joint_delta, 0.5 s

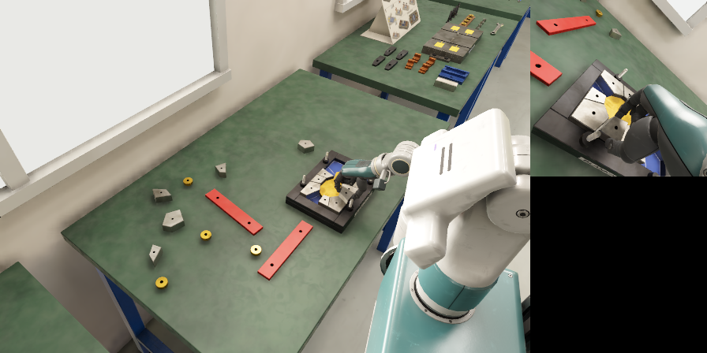R joints 85 138 -110 125 77 -27 2, 228 -501 902, 9 -2 -100, 97 -22 9, 19, tips 15 23 124, 16 70 125, 6 45 62, -10 43 56, -22 42 51. Torso joints 692. Base. Camera 177 309 1696, 26 -67 -69, -92 -38 2

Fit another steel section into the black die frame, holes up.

R501502489499493508499485t504521495i502480493m500500500r500500500l501500501 B500500500
